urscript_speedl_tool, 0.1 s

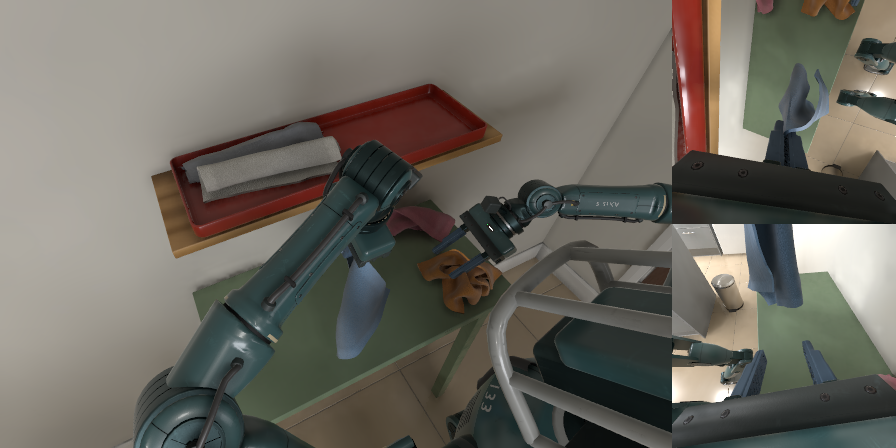R 219 649 476, -76 61 -25, -44 -18 88, 50. L 13 484 383, -13 95 27, 42 31 -85, 3. Base. Camera 836, -1 75 67, 100 1 0

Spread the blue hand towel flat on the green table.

speedl(in_tool([0.000, 0.000, 0.000, 0.00, 0.00, 0.00]), a=5) # right
rq_move(138) # right
speedl(in_tool([0.000, 0.000, 0.000, 0.00, 0.00, 0.00]), a=5) # left
rq_move(247) # left
set_base([0.000, 0.000, 0.00])
